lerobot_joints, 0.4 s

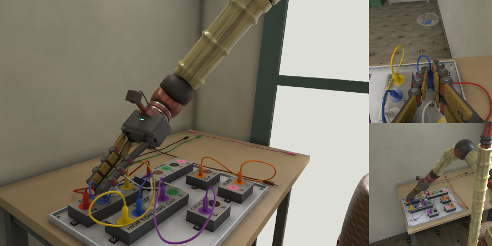R joints -26 23 37 82 78 49 49, 542 475 77, -8 78 -61, 100 10 0, 10. Torso joints 139. Camera 107 736 316, 65 -73 -22, -74 -67 6
{"j1.pos": -25.7, "j2.pos": 23.1, "j3.pos": 37.0, "j4.pos": 82.0, "j5.pos": 77.6, "j6.pos": 49.4, "j7.pos": 49.4, "grip.pos": 7, "t1.pos": 139.5}

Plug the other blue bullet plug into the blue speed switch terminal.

{"j1.pos": -25.8, "j2.pos": 24.8, "j3.pos": 34.6, "j4.pos": 79.7, "j5.pos": 75.0, "j6.pos": 50.3, "j7.pos": 53.2, "grip.pos": 0, "t1.pos": 139.5}
